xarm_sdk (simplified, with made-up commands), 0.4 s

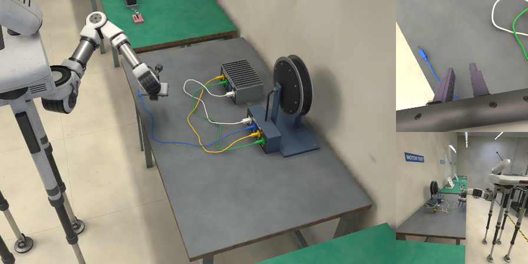R 639 37 84, 31 57 -76, 88 -47 1, 27. Base. Camera 249 -1373 1222, 27 67 -69, 92 -38 -1
arm.set_servo_cartesian([638.9, 37.4, 83.6, 179.5, -40.2, 62.4])
arm.set_gripper_position(206)
base.move(0.0, 0.0, 0.0)

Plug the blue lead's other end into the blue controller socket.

arm.set_servo_cartesian([590.5, 100.0, 71.4, 179.7, -39.9, 80.7])
base.move(-0.1, 0.0, 0.0)
